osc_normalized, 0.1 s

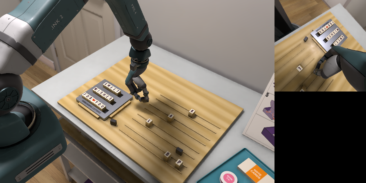R 531 16 897, 0 -60 -80, -14 79 -60, 8, tips 15 31 124, 15 64 125, 7 44 69. Base. Camera -41 -484 1627, 54 50 -68, 67 -74 -1

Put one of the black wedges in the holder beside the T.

[-0.004, 0.093, 0.001, 0.028, 0.078, 0.279, 1.00, 0.000, 0.000, 0.000, 0.000, 0.000, 0.000, 0.000, 0.000, 0.000, 0.000, 0.000, 0.000]
